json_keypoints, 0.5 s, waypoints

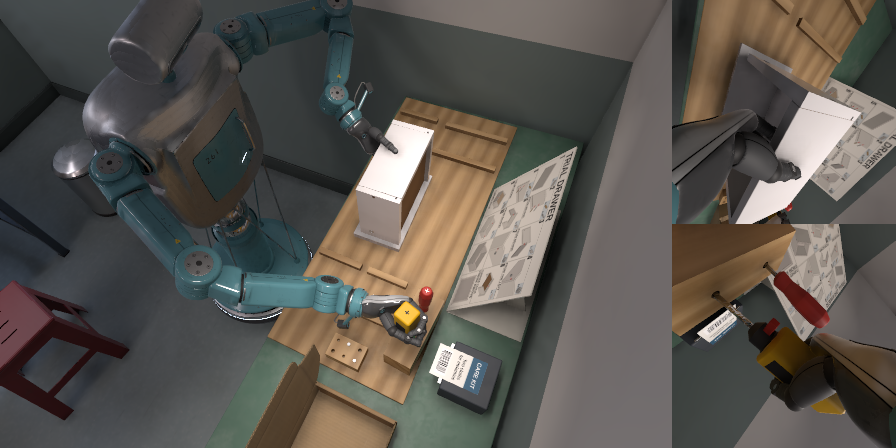R 800 -247 214, 87 -49 0, 49 87 0, 0, tips 21 41 120, 22 50 114, 5 38 101. L 558 180 227, 92 -37 15, -16 0 99, 9, tips 15 -30 127, 21 -54 123, 1 -53 121. Base. Camera 866 -537 1172, -32 42 -85, 89 45 -11
{"right": {"points": [695.7, -187.8, 214.3, 795.1, -255.8, 214.1, 805.0, -238.4, 214.1], "thumb": [20.7, 41.5, 119.9], "index": [22.3, 49.9, 114.3], "middle": [5.3, 37.8, 100.8]}, "left": {"points": [448.0, 223.8, 209.2, 555.9, 179.7, 241.2, 560.5, 179.8, 212.3], "thumb": [14.5, -29.6, 126.7], "index": [21.2, -54.3, 123.4], "middle": [1.4, -53.4, 121.0]}, "base": [0.0, 0.0, 0.000]}

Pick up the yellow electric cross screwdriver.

{"right": {"points": [692.9, -189.5, 280.4, 792.3, -257.4, 280.7, 802.2, -240.0, 280.6], "thumb": [24.5, 71.9, 102.2], "index": [18.4, 32.7, 101.9], "middle": [6.0, 27.3, 83.7]}, "left": {"points": [447.6, 223.8, 209.6, 556.2, 179.8, 237.2, 559.4, 179.9, 217.5], "thumb": [15.0, -51.2, 120.7], "index": [19.8, -41.0, 117.3], "middle": [4.5, -43.1, 114.3]}, "base": [0.3, -0.1, 0.000]}
